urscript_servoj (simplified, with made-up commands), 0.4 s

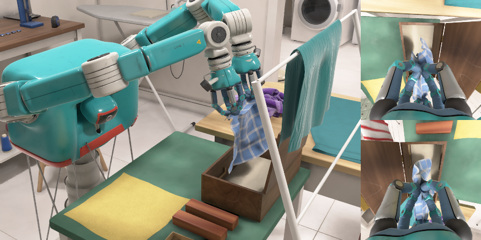R joints 117 18 -74 48 93 -93 -78, 583 16 253, 29 1 -96, -66 72 -20, 5, tips 0 -11 118, 10 0 118, 0 8 123, -8 0 123. L joints 127 45 -103 73 -63 78 92, 580 145 254, 25 -1 -97, 69 70 18, 2, tips 0 8 120, 9 0 116, 0 -8 121, -8 0 120. Torso joints 313. Base. Camera 1025 -934 737, -48 76 -44, 85 53 -1
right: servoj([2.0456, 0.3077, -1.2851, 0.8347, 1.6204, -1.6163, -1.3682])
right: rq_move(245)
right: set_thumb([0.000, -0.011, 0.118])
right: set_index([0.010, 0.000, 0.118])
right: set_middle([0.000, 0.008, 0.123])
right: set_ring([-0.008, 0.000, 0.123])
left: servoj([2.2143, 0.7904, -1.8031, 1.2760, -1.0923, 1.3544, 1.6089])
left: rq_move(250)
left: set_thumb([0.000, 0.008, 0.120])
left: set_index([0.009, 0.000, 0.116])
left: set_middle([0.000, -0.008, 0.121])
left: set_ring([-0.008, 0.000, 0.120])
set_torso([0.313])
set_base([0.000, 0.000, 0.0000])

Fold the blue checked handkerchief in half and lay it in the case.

right: servoj([2.0003, 0.2985, -1.2633, 0.8460, 1.6788, -1.6748, -1.3541])
right: rq_move(255)
right: set_thumb([0.000, 0.010, 0.102])
right: set_index([-0.022, 0.000, 0.090])
right: set_middle([0.000, -0.034, 0.078])
right: set_ring([0.034, 0.000, 0.077])
left: servoj([2.1677, 0.7442, -1.8108, 1.1955, -0.9253, 1.5099, 1.5431])
left: rq_move(255)
left: set_thumb([0.000, -0.018, 0.099])
left: set_index([-0.012, 0.000, 0.098])
left: set_middle([0.000, 0.030, 0.082])
left: set_ring([0.030, 0.000, 0.083])
set_base([0.000, 0.000, 0.0003])
